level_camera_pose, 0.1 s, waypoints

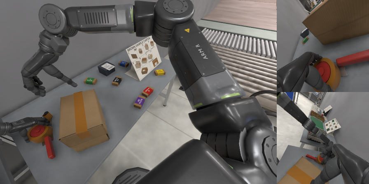R -304 276 267, -3 100 -9, -86 -7 -50, 86, tips 28 -28 116, 21 73 125, 4 73 126, -12 73 122, -28 74 109. L -568 623 266, 4 100 1, -54 4 -84, 96, tips 15 15 122, 20 -105 124, 4 -102 126, -13 -101 123, -27 -94 107. Base. Head -32 46. Camera 672, 1 73 69, 100 -1 0
R424569317497600491414493450086t500500500i500500500m500500500r500500500l500500500 L358656316504600501446504416096t500500500i500500500m500500500r500500500l500500500 B500500500 E500500

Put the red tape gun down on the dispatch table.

Rr500499500 L358656316504600501446503416090t500495501i500501500m501502500l500499499 E501500
